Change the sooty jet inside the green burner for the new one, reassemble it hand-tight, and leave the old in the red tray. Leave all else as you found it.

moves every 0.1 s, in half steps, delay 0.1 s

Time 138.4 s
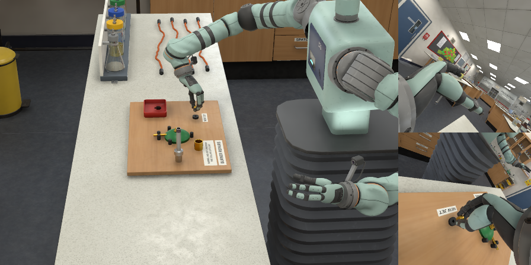C530 R502769758500600501559501419005t513530604i521548605m506548605e550703801 L558711561405489530525530592081t513510603i518411604m503411605e669713599

hold
R502496500
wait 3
R496492491
R490484478
R482474461
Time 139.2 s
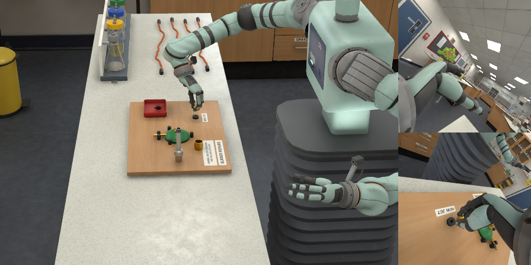C530 R502768756500600500559500419005t513530604i521548605m506548605e548702800 L558711561405489530525530592081t513510603i518411604m503411605e669713599

R476466444
R471466431
R467472424
R464482420
R464490420
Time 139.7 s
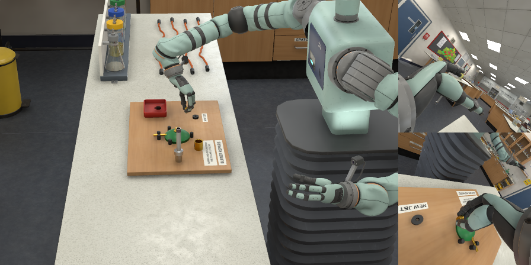C530 R493761737500600501559500419005t513530604i521548605m506548605e537702789 L558711561405489530525530592081t513510603i518411604m503411605e669713599

R471498431
R477502448
R486504468
R497504486
R501500496
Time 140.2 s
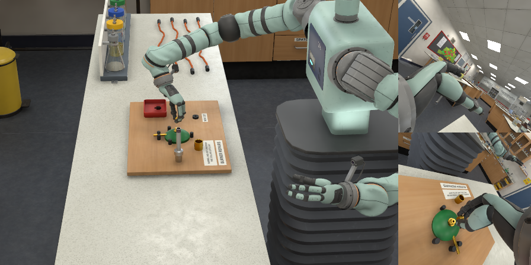C530 R487762724500600501559500419005t513530604i521548605m506548605e531704778 L558711561405489530526530592081t513510603i518411604m503411605e669713599

hold
hold
Rt502510497i498494498
hold
hold
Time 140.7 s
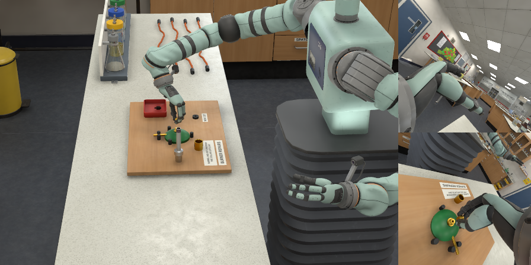C530 R487762724500600500559500419005t514530604i520548605m506547605e531704778 L558711561405489530526530592081t513510603i518411604m503411605e669713599

hold
hold
R500496502
hold
R502496501
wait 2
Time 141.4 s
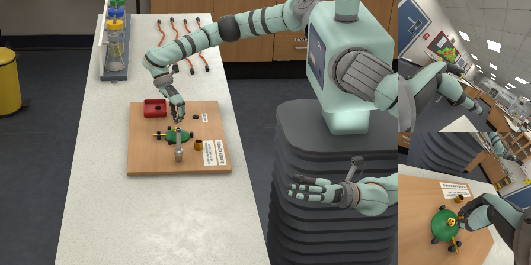C530 R487762724500600500559500419005t514530604i520548605m505547605e531704778 L558711561405489530526530592081t513510603i518411604m503411605e669713599

R500500502
R500504502
R502508501
R502510501
R502510501
R502510501
